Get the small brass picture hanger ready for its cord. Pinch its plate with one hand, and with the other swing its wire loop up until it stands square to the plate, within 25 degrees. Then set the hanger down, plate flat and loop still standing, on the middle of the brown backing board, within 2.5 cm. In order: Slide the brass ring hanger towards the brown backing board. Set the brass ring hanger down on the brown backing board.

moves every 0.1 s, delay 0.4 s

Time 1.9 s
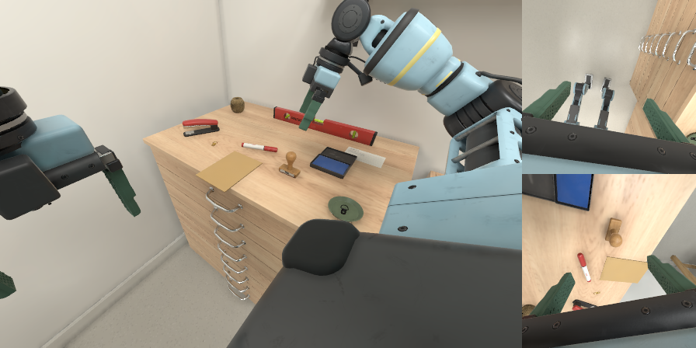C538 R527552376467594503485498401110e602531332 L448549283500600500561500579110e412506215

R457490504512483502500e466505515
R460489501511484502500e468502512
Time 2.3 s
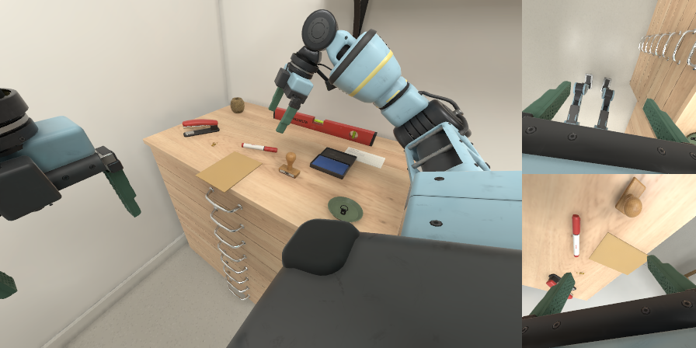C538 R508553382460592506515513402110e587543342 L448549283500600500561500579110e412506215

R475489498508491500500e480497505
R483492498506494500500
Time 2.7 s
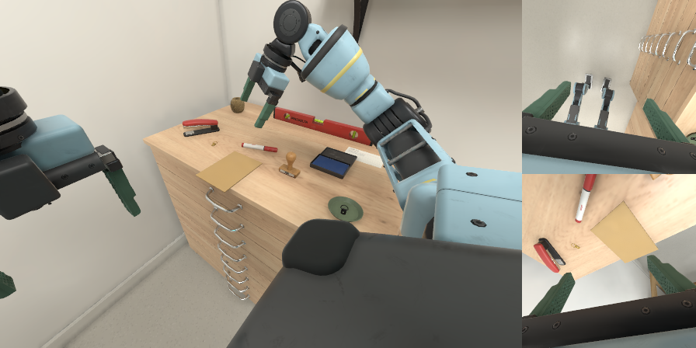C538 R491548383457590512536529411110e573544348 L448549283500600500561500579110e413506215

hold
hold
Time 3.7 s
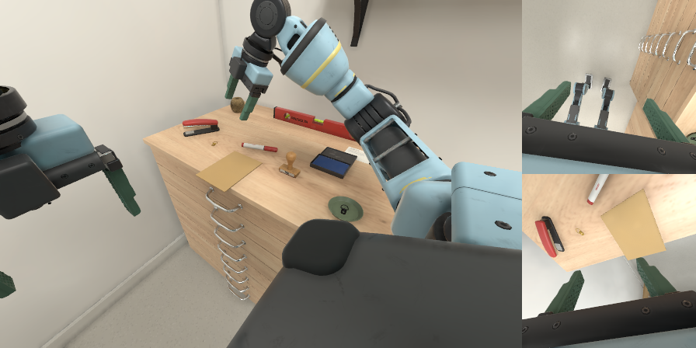C538 R483546383461591517550536421073e562542351 L448549283500600500561500579110e412506215

R485508510509492486500
R486509511509492486500
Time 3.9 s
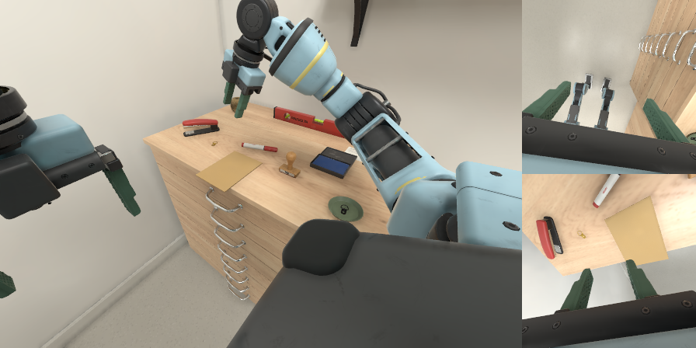C538 R480548385469593520557535425045e557541351 L448549283500600500561500579110e413506215

R485508511509493486500
R485508511509493486500
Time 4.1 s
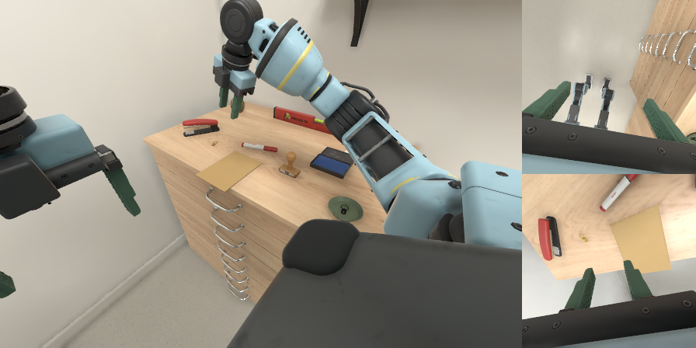C538 R477550388478594524565533431044e551541352 L448549283500600500561500579110e413506215

R485509511509492486500
R486509511509492487500
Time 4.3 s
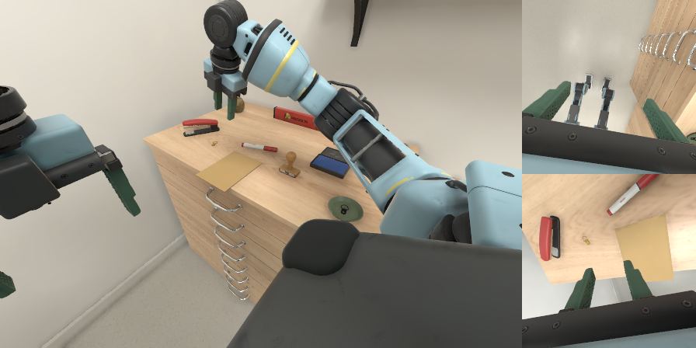C538 R473552390486595529572530437044e545539352 L448549283500600500561500579110e413506215

R487509511509492487500
R488509511509492486500
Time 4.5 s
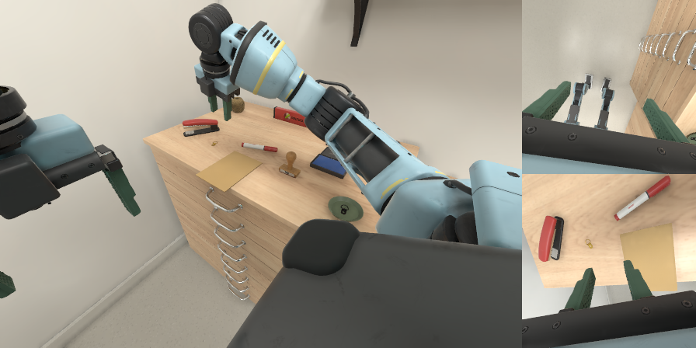C538 R470554392495594534578525443044e539538351 L448549283500600500561500579110e413506215

R489509511509493486500
R488511512508493487500
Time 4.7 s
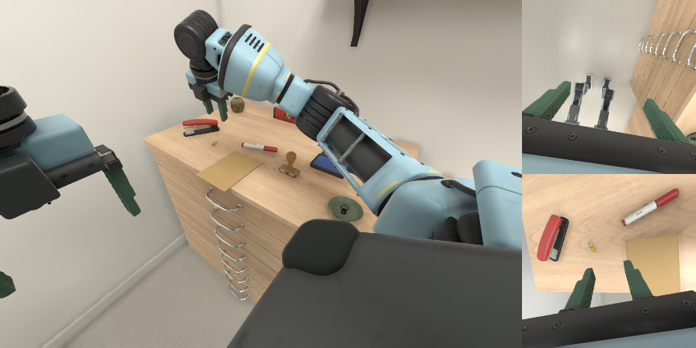C538 R467556395502592540584520450044e534537350 L448549283500600500561500579110e413506215

R486516514507494489500
R484521517505495492500
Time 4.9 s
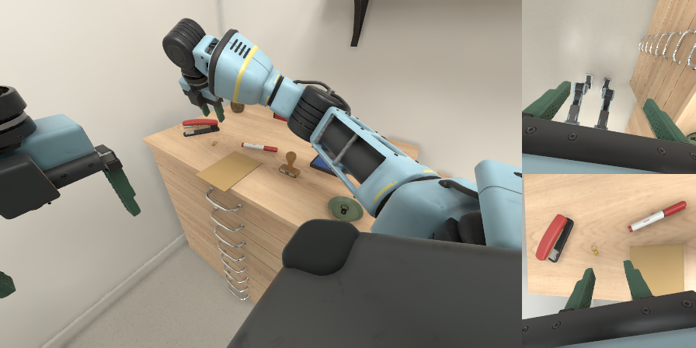C538 R465558397509588546589514456044e529537349 L448549283500600500561500579110e413506215

R485526519503497496500
R487528519
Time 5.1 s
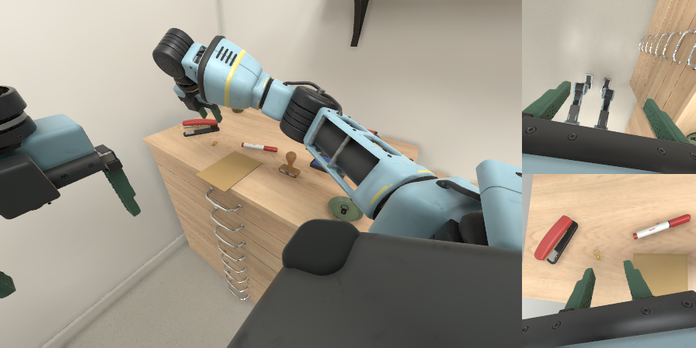C538 R462560400515584552592507461044e525537348 L448549283500600500561500579110e413506215

R491523514
R495515509
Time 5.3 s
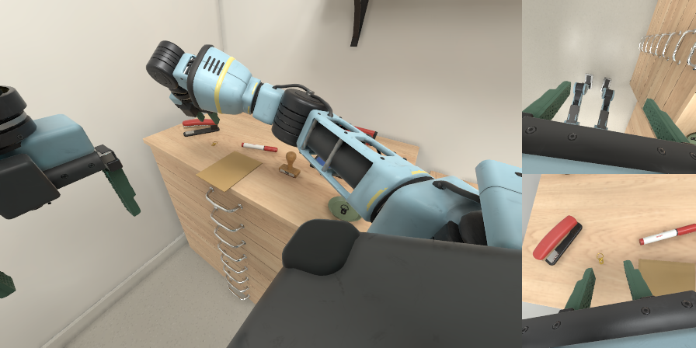C538 R459564403520580556594501466044e520537346 L448549283500600500561500579110e413506215

R498506504
R500502501
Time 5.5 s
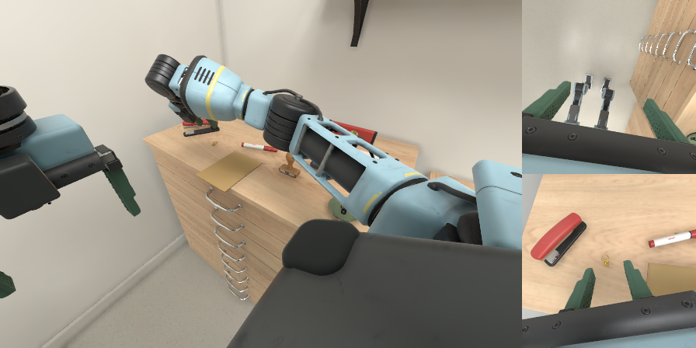C538 R456569407521579558594499467044e515539344 L448549283500600500561500579110e413506215

hold
hold
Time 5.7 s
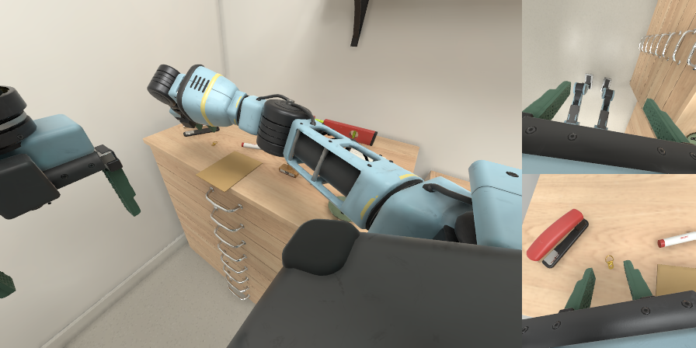C538 R455574410521579558594499467044e511541343 L448549283500600500561500579110e413506215

R501505502500500500478
R502511505
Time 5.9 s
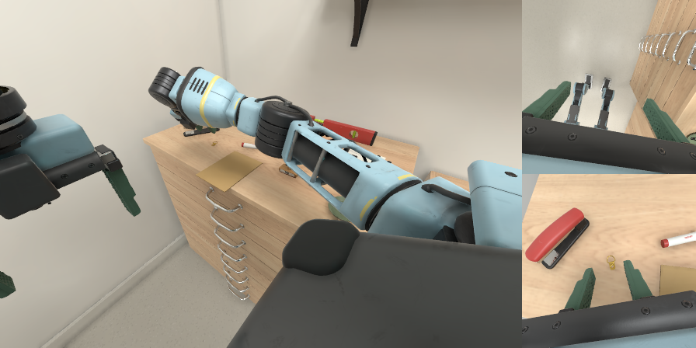C538 R454575411520579558595500467044e510541342 L448549283500600500561500579110e413506215

R503519509500499500500
R504525511500498500500e506508501
R505525512500498500500
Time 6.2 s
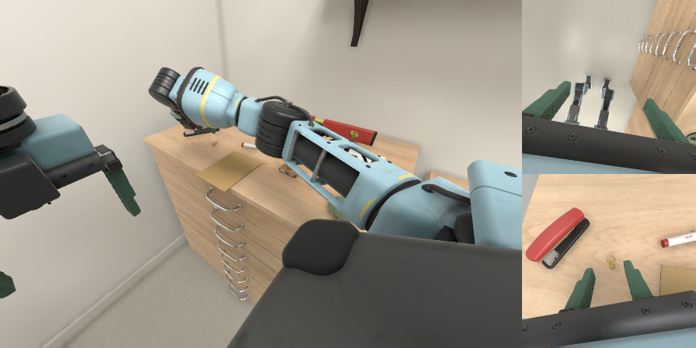C538 R454575411520579558595500467044e510541342 L448549283500600500561500579110e413506215

R504522510
R501516506
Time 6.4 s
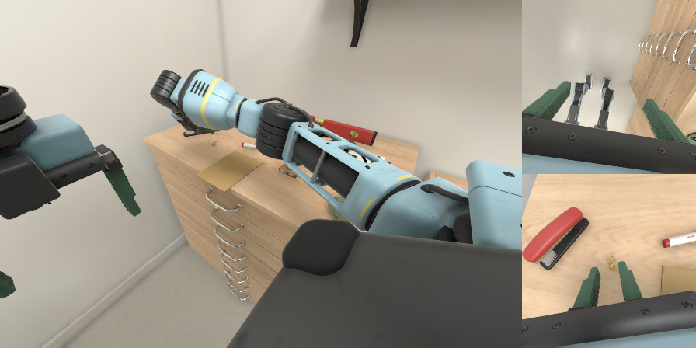C538 R455577412520579558595500467022e510542342 L448549283500600500561500579110e413506215

R500511503
R501508502
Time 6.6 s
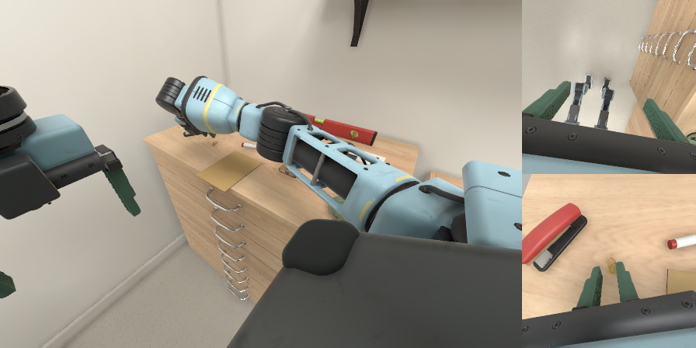C538 R455582414519579559595500469022e511544343 L448549283500600500561500579110e413506215

R501506501
R500503500
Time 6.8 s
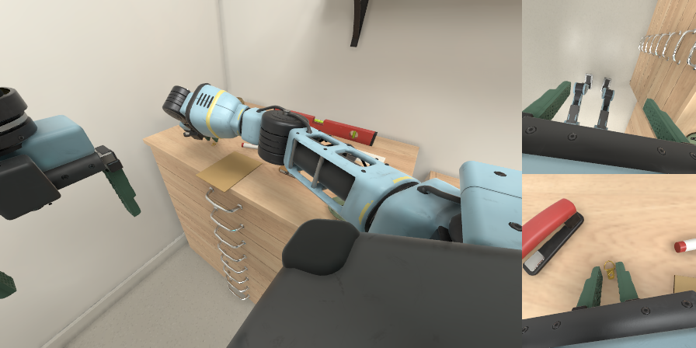C538 R456587416519579558595500470022e511546343 L448549283500600500561500579110e412506215

hold
hold
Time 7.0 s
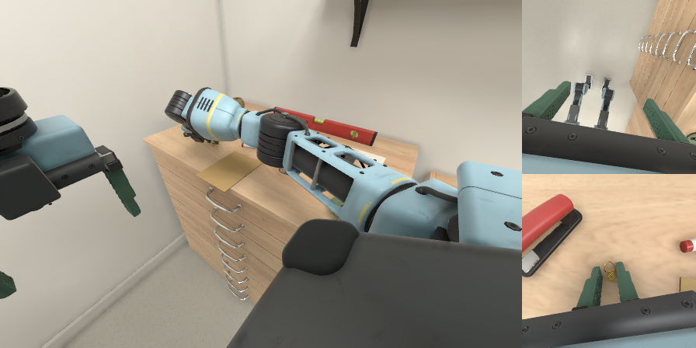C538 R457590417519579559595500470022e511547342 L448549283500600500561500579110e413506215

R500502500
R500501500500500500478
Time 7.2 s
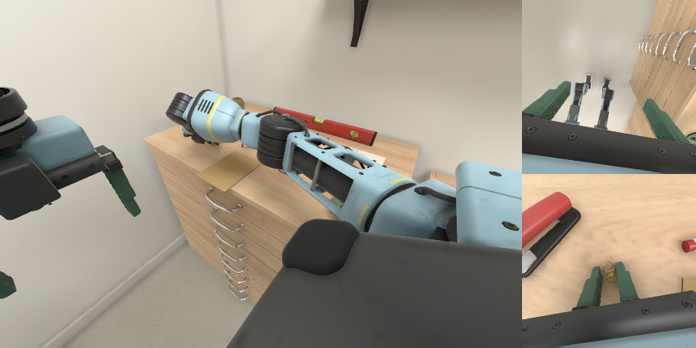C538 R457591417519579559595500470022e510548342 L448549283500600500561500579110e412506215

hold
hold
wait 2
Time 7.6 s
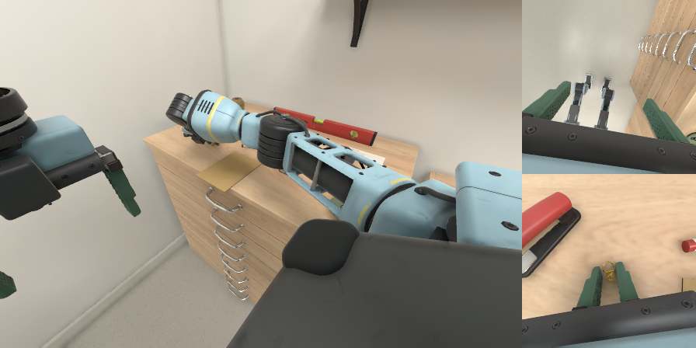C538 R457591417519579559595500470022e510548342 L448549283500600500561500579110e412506215

hold
hold
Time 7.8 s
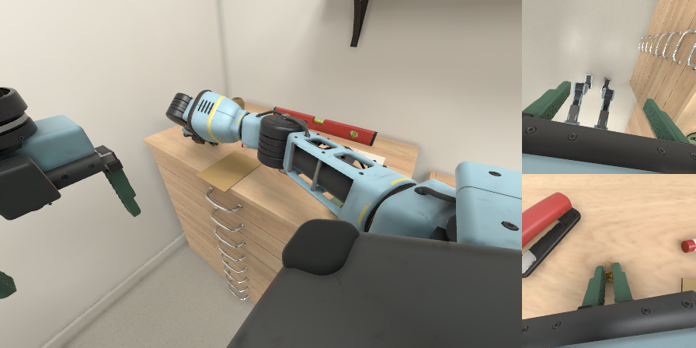C538 R457591417519578559595500470011e511548342 L448549283500600500561500579110e412506215

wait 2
R500497497
R499493493
R499491485
R500493476
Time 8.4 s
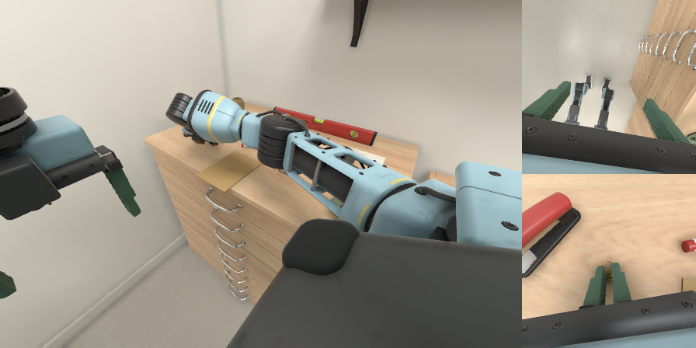C538 R457591417519578559595500470011e511548342 L448549283500600500561500579110e412506215

R500496466499500500500
R500499460
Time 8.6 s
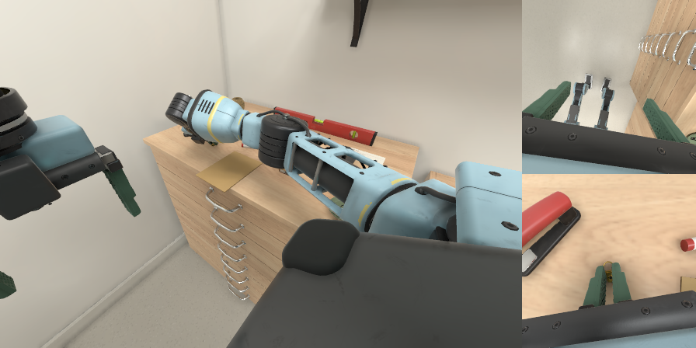C538 R457590416519578559595500470011e511548342 L448549283500600500561500579110e413506215

R500501461
R500502468
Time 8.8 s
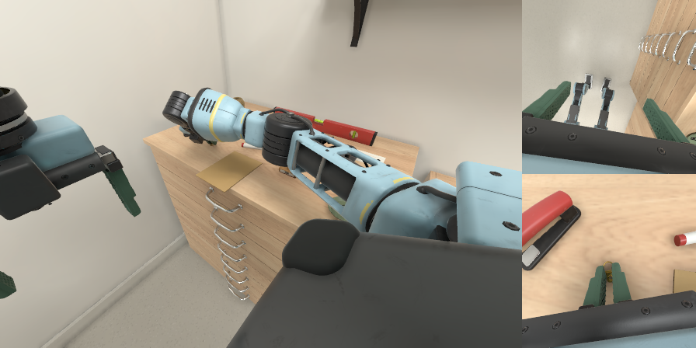C538 R456588412519578559595500470011e513548344 L448549283500600500561500579110e412506215

R500505478
R500509487
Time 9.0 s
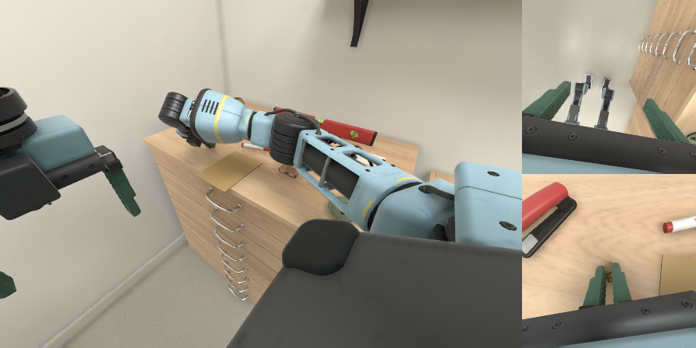C538 R456587405518579559595500470011e518548345 L448549283500600500561500579110e412506215

R499509494
R499506498
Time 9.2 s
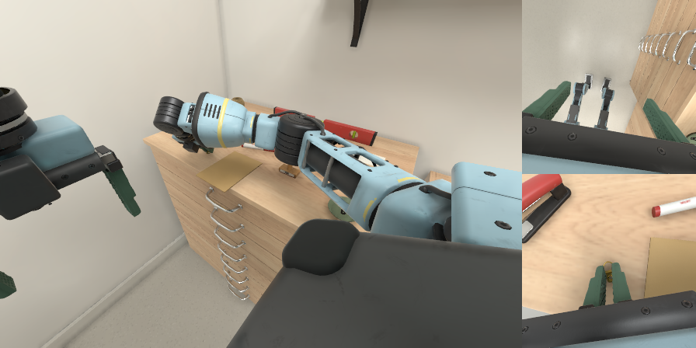C538 R456588397518579559595500470011e521549347 L448549283500600500561500579110e412506215

R500503499
hold
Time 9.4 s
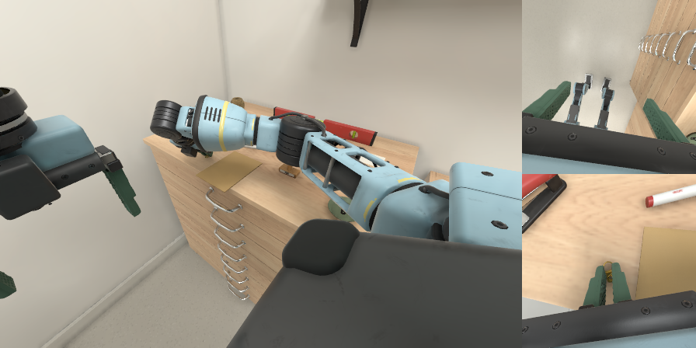C538 R456589393518579559595500470011e522550347 L448549283500600500561500579110e412506215

hold
hold
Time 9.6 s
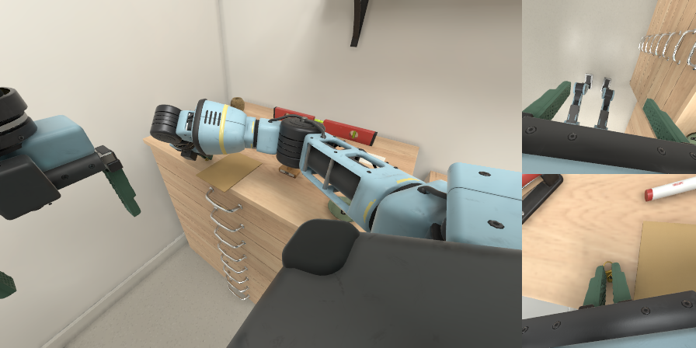C538 R456591392519579559595500470011e522551347 L448549283500600500561500579110e412506215

R500500501
R500500501500500500511
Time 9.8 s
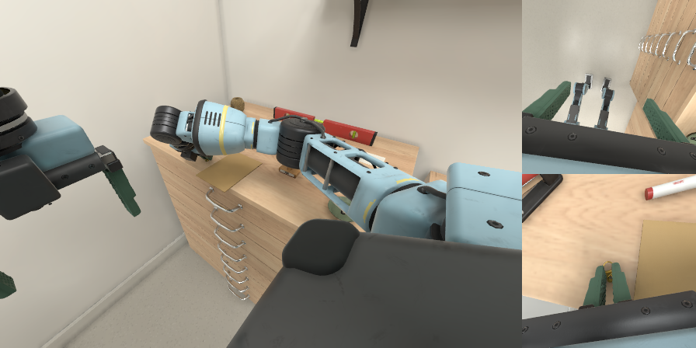C538 R456591392519579559595500470011e522552347 L448549283500600500561500579110e412506215

R500499500
hold
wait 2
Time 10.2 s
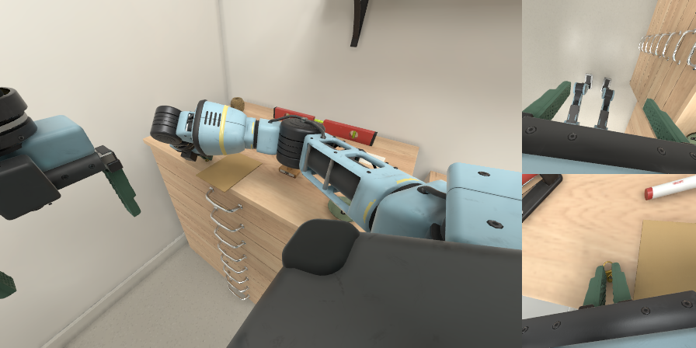C538 R456591392519579559595500470011e522552347 L448549283500600500561500579110e412506215

hold
hold
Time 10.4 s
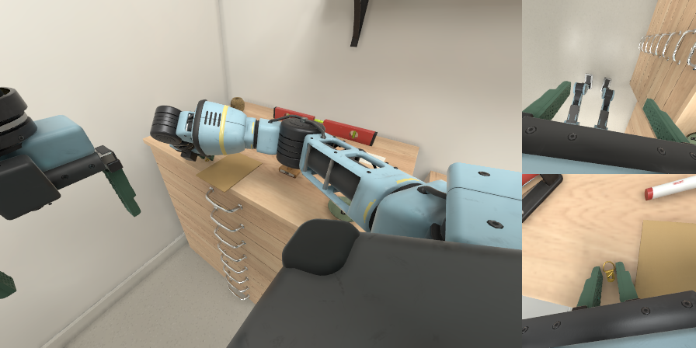C538 R456591392519579559595500470022e522552347 L448549283500600500561500579110e412506215

R499499500498500501500
R499499499496500501500
R499499498492499502500
R499500498488499504500
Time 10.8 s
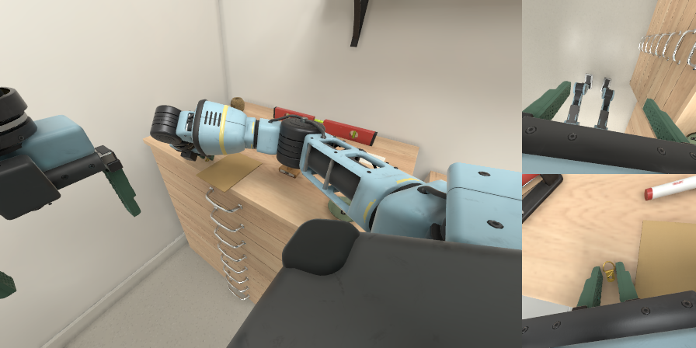C538 R456591392519579559595500470022e522552347 L448549283500600500561500579110e412506215

R500500498485500505500
R500501497484500505500e501495501
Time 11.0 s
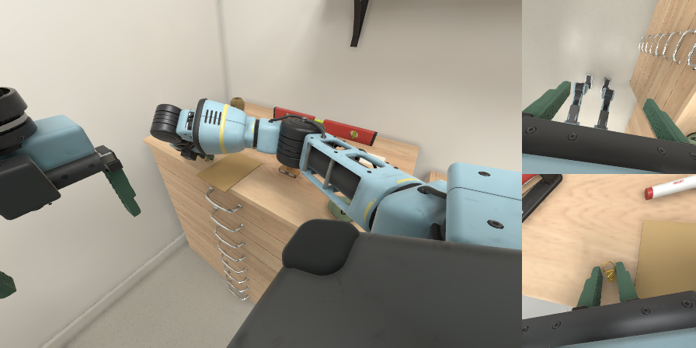C538 R456590392518580557595500470022e522551347 L448549283500600500561500579110e412506215

R499501497483499505500
R499501497483499505500
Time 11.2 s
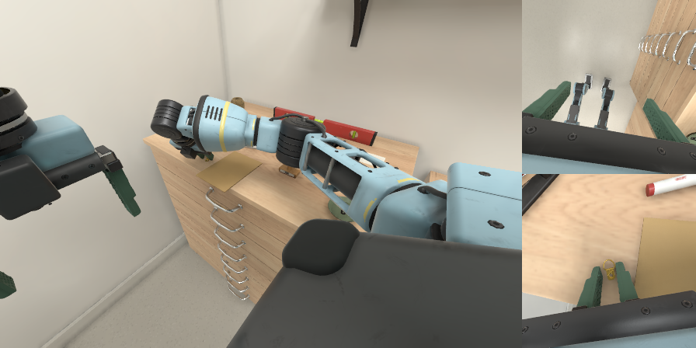C538 R456590391516584552596500471022e522551347 L448549283500600500561500579110e413506215

R499501497483499505500
R500501497483499505500
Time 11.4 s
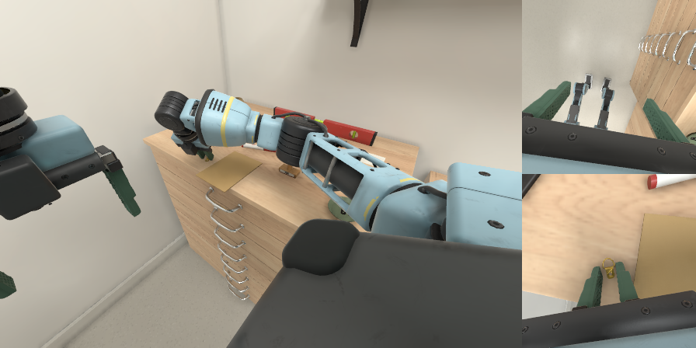C538 R455590391513590541596500470022e522551347 L448549283500600500561500579110e412506215

R500500497485500504500
R500500497487500503500
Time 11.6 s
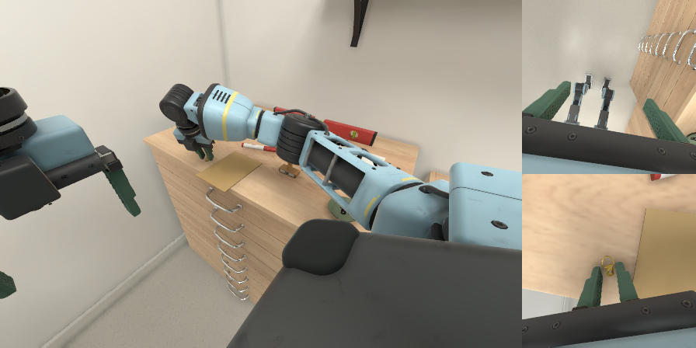C538 R455591390509595530596500471022e522549347 L448549283500600500561500579110e412506215

R499501498491499503500
R499503499496500502500
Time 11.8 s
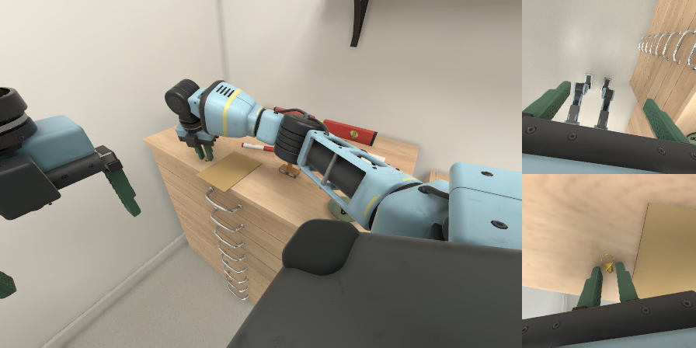C538 R455591389505598517596500472022e521549347 L448549283500600500561500579110e412506215

R500504500
R500505501500500500500
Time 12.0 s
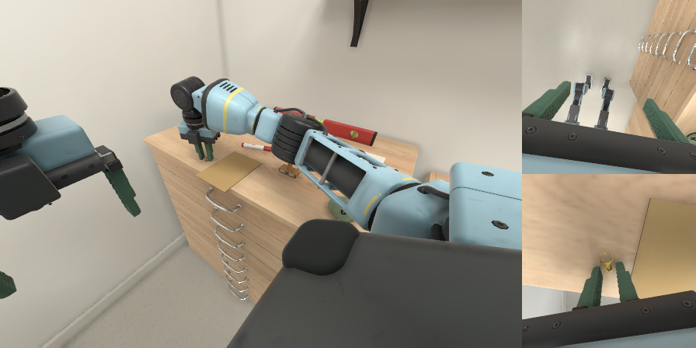C538 R455591389502600506596500471022e520549346 L448549283500600500561500579110e412506215

R500504501
hold
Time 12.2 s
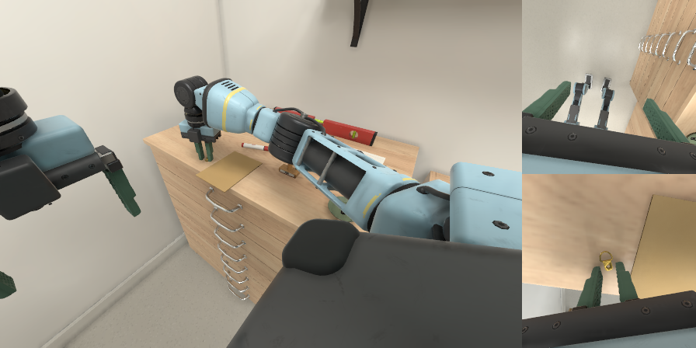C538 R455591388500600501596500472022e518548346 L448549283500600500561500579110e412506215

hold
R500501500500500500478 L501501502501499499460
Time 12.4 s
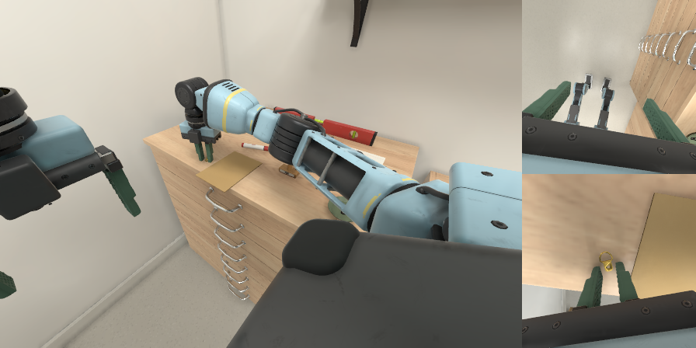C538 R455592388500600500596500472022e518549346 L448549283500600500561500579110e412506215

L503502505501497497460
L505503509502495493460
L508505513504493491460
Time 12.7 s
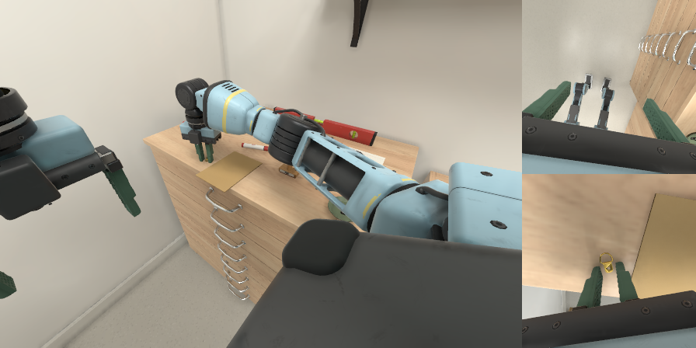C538 R455592388500600500596500472022e518549346 L448549283500600500561500579110e412506215

L509506516505491489460
R500500500 L511506518505490487460
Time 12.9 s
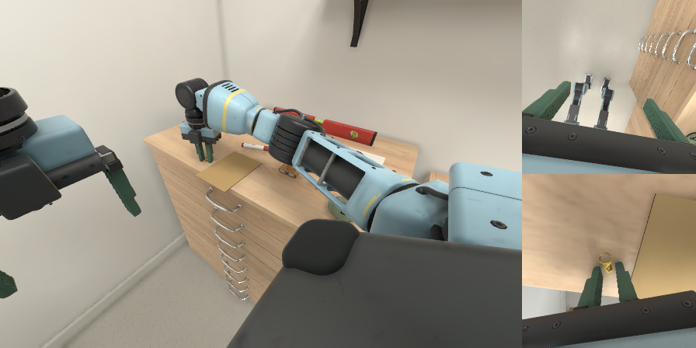C538 R455592388500600500596500472014e518549346 L448549283500600501560499580108e412506215

R500495500 L511506519506490486460
R501489499 L511506518506490486465
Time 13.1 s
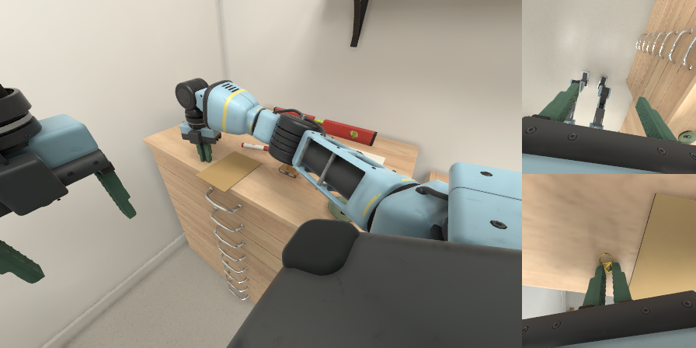C538 R455592388500600500596500472011e518549346 L449550285505600502557495582079e412507215

R505480495499496500500 L511506518506489486500
R510473491499492501500 L511506519506489486500
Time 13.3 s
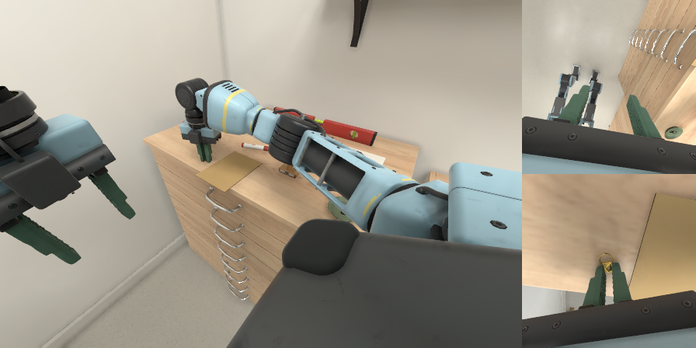C538 R455592388500600500596500472011e518549346 L451551288512599506551488585050e411510216

R517466484499488503500 L511506520506489486500e495513500
R523466478499484503500e536493511 L511505519506489487500e495514500
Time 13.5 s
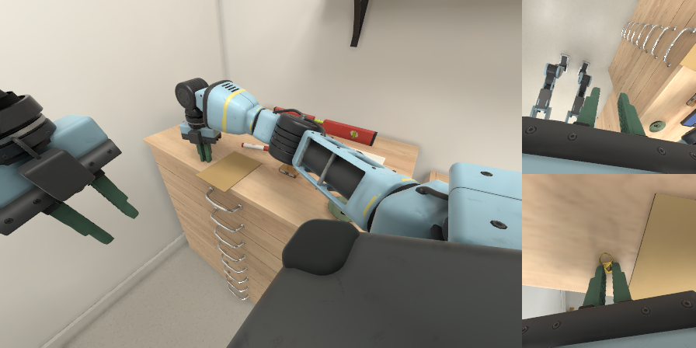C538 R455592388500600500596500472011e518549346 L454552292522597511543480588021e410513217

R524473478499482503500e536490510 L511505519506489487500e494518500
R521483480498482503500e531492507 L510505519506490486500e495518500
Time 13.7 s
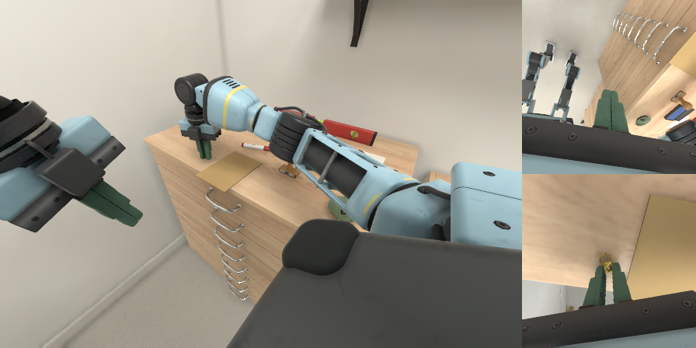C538 R456588387500600500597500474011e519548346 L456554296531594517533472590000e409517217

R517491482497483503500e527498504 L509505520506490486500
R516494483498483503500e526497503 L509505520506489486500
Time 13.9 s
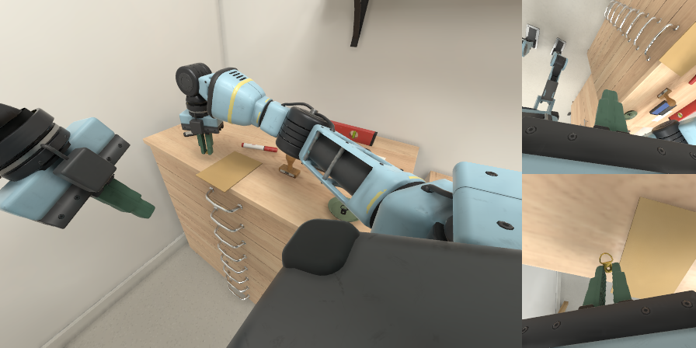C538 R459581384498600499598502482011e525546348 L459555300539589524523466591000e408520217

R517496482498482503500e525495503 L510505519506489486500
R518496482498482503500 L509504519506489487500
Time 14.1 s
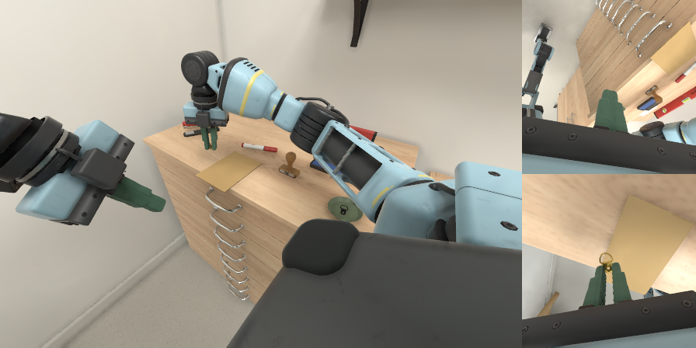C538 R464575380495600499600505495011e533544350 L461556304545584531512460591000e406524217

R519496481498482503500 L509504519506490487500
R520496481498482503500 L509504520506490486500
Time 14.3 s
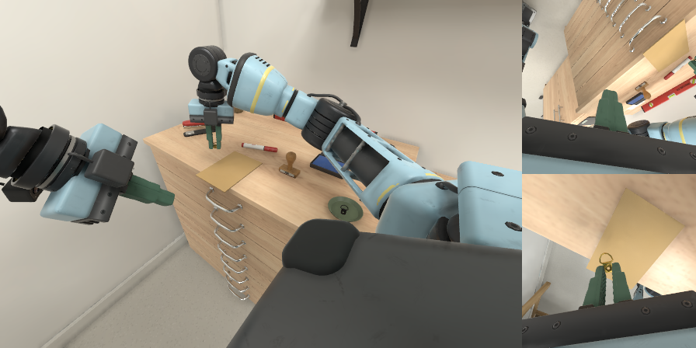C538 R468572376493600497599507508011e539544351 L463557309551577538501456590000e406527217

R519497481498482503500 L509505519505489486500
R519498481499482503500 L508505519505489487500
